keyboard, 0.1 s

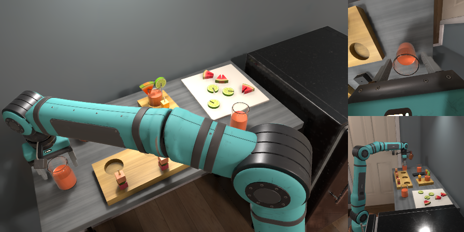R -364 668 477, 0 100 0, -88 0 -48, 77. Base. Camera 1625, -3 70 71, 100 5 0

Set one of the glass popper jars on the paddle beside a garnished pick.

> x25
